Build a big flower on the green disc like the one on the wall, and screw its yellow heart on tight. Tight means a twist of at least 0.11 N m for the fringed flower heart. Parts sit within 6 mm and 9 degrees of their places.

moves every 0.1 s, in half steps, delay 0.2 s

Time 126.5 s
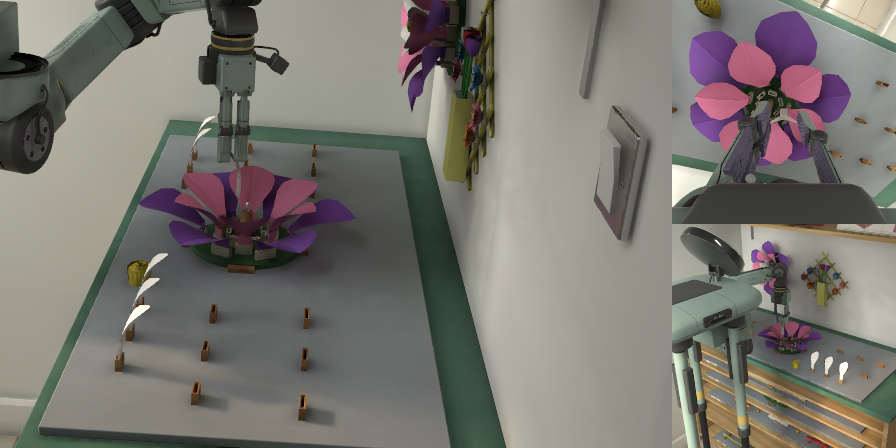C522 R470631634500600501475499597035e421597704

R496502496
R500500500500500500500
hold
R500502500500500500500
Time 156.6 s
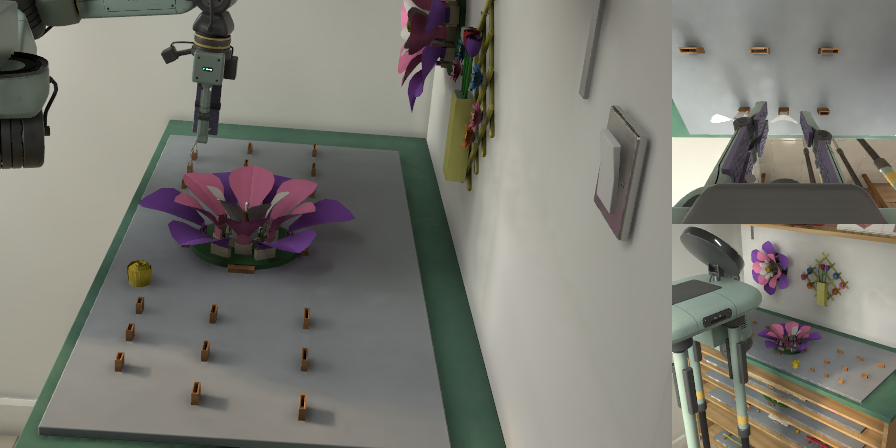C522 R453648706494600500502500400038e368603711

R500496500
R500496500
R500496500
hold
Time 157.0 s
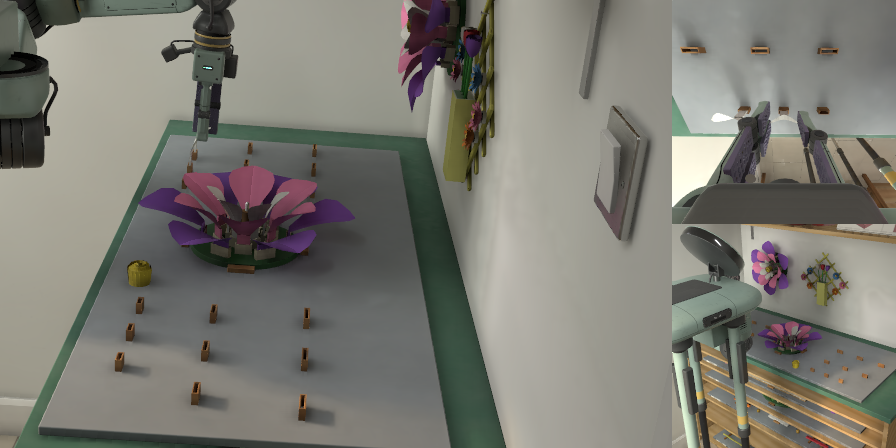C522 R453647706494600500502500400035e368603711

hold
hold
R500488500e500488496
R500472500e502480494
R500446500e504470490
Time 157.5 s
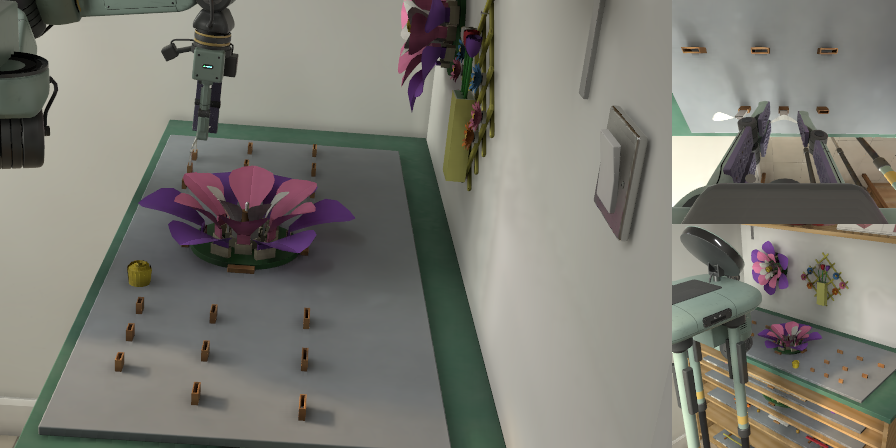C522 R453647706494600500502500400035e368603711

R502426498
R506412486500494500500
R515416470500486500500e530470495
R529436443500474498500e548488503
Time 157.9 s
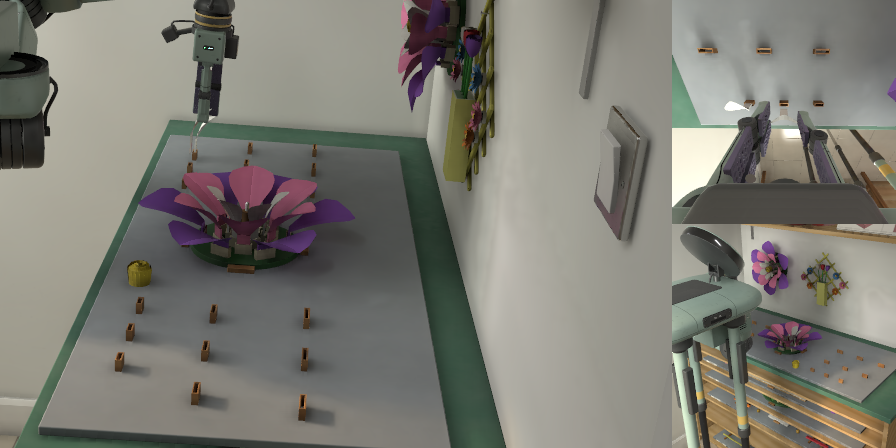C522 R453634706494600500502500400035e370595708

R542458417500464498500e560494507
R554482393500452498500e574498507
R563494375500444498500e586492502
R563502371500442496500e596498498
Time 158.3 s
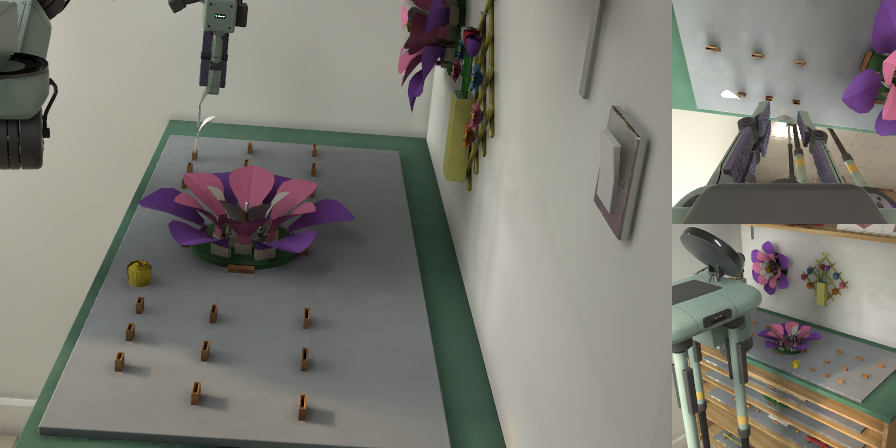C522 R458622695495600499519500402035e378593709

R565502367502440496500e608498492
R565504367502440496500e608486480
R563508371500442496500e601472466
R554518387500450498500e583474464
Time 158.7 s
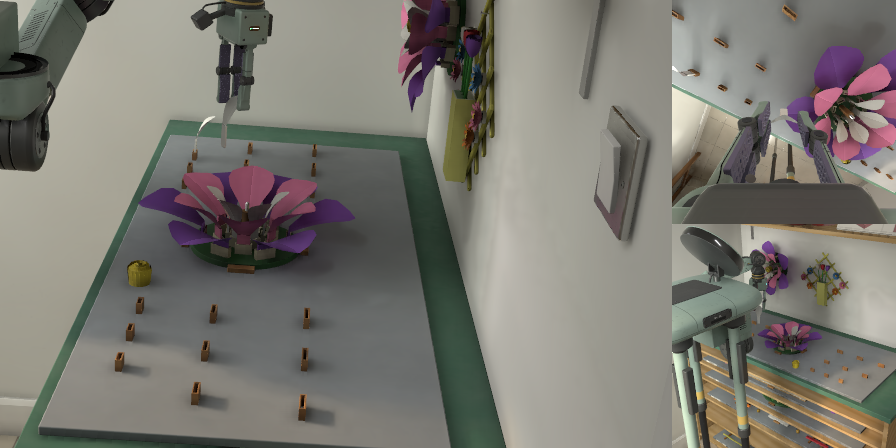C522 R471621668497600500557501418035e398591708

R546532409500458498500e579498472
R531544441500472498500e556518489
R519550464498482498500
R508542486
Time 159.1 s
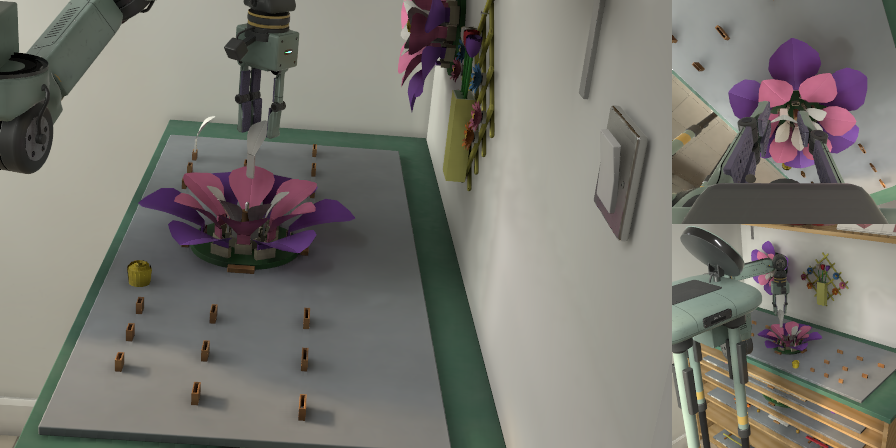C522 R483625644498600501583502444035e417587701

R502526496
R500512500
hold
hold
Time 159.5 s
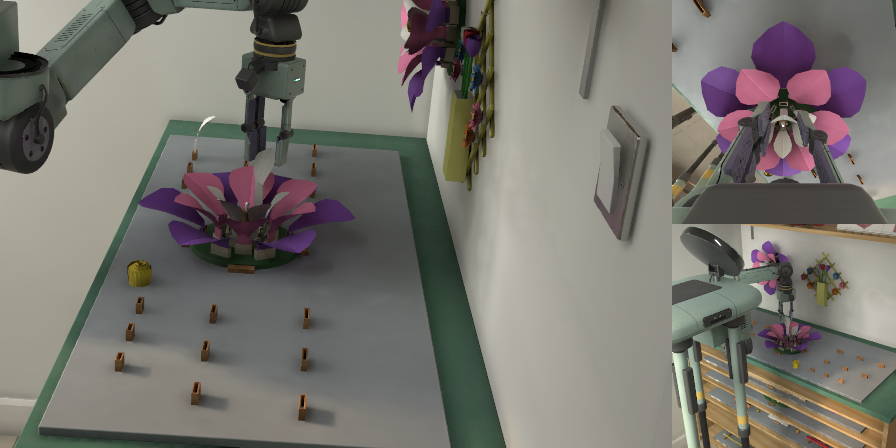C522 R485633640499600500587501451035e422590701

hold
R498514502498500500500
R496528502496500500500
R498532502
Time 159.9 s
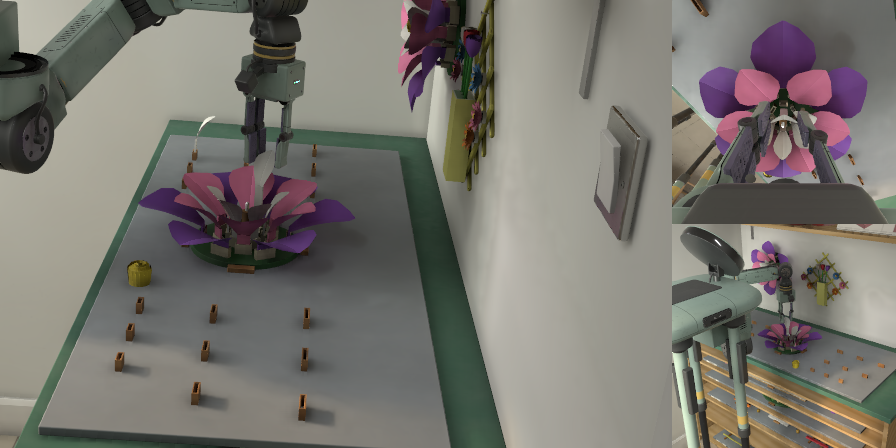C522 R485634640499600499587500451035e422591702

R498528500
R500522498
R500518500
R500516500
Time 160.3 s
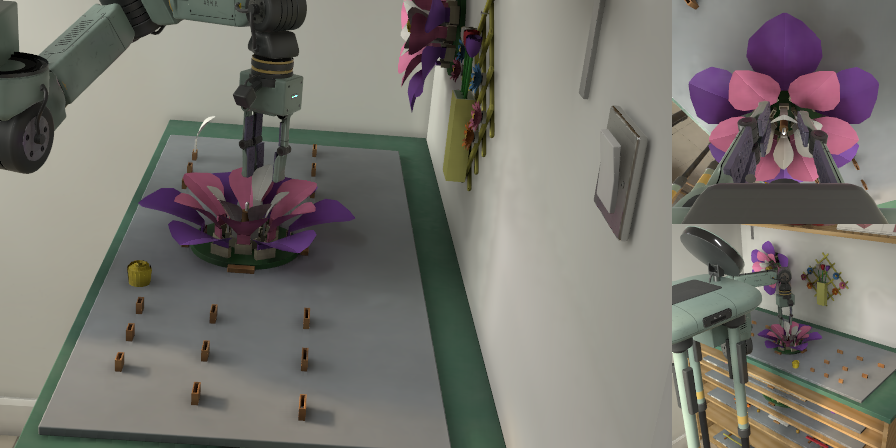C522 R485640640499600498587500451035e421594703

R500520500
R500516500
R500512500e496500502
hold
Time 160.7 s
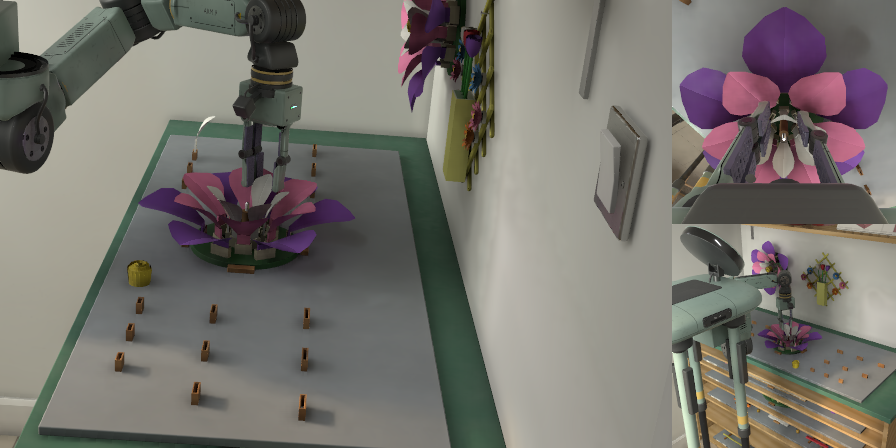C522 R485644640499600498587500451035e422596704

hold
hold
R500500500500500500504
hold
R500494500
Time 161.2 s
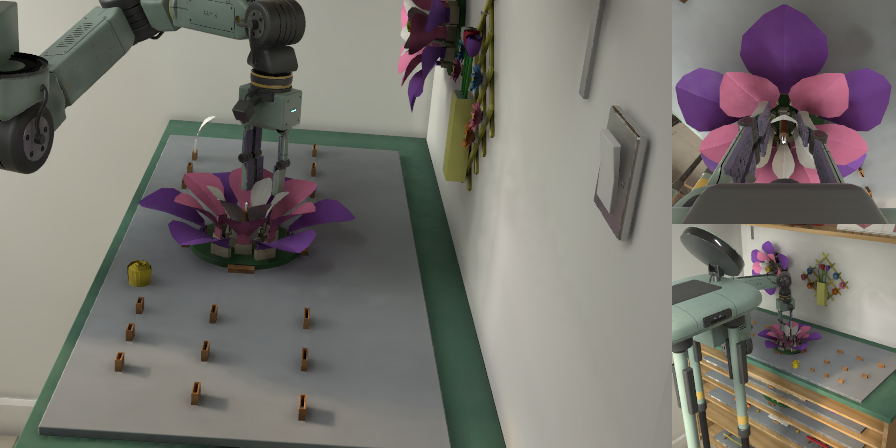C522 R485645640499600498587500451035e421596704

R500480500
R500468500
R500464500
R498472508500502500500
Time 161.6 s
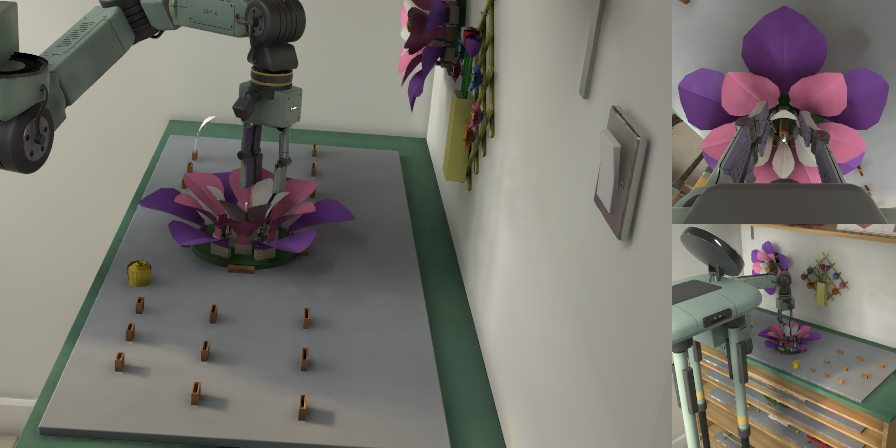C522 R485642640499600498587500451039e421595703

R494486520500506500500
R483498544498514500509
R470500575498526500500e445530531
R462500603500536502500e427536537
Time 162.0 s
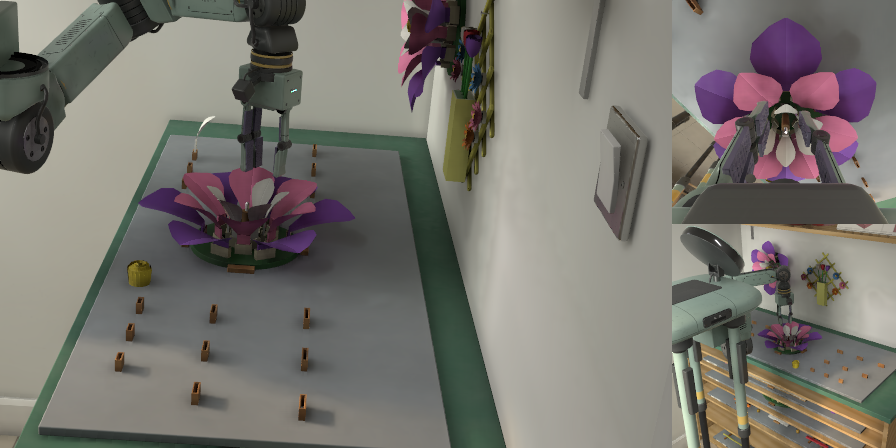C522 R484637642500600498586499449039e420594704

R453500623500542502500e407522530
R449500633500546502500e390500520
R449500633500548502500e394494510
R449502635500548502500e402494502
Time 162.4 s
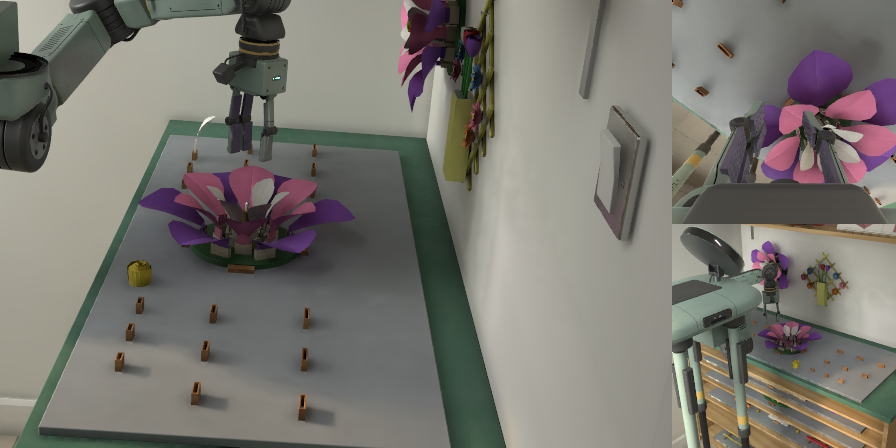C522 R477638662498600497572499430048e404601711

R451506633500548502500e414498498
R447506637502548502500e424498494
R447508637502548502500e436498493
R453510625502544502500e450494491
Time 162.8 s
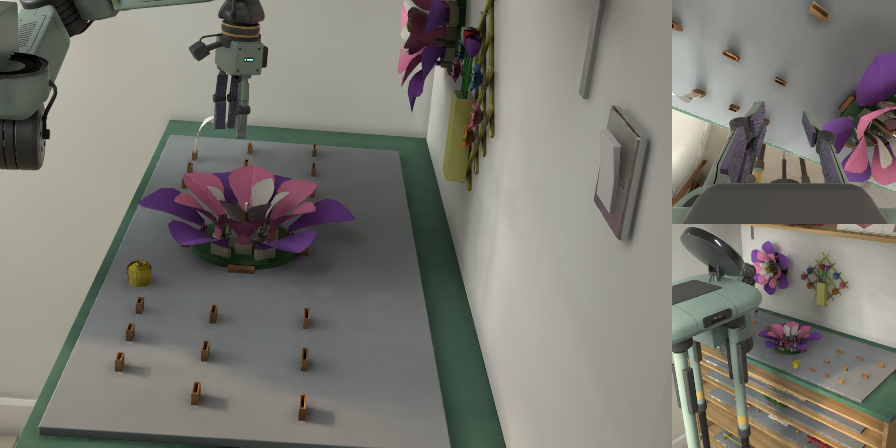C522 R466638690497600497544499410048e383600712

R458508615502542502500e464504495
R468506585502532502500e478502496
R479504560502522502500e486486492
R489502532502512500500e490478490
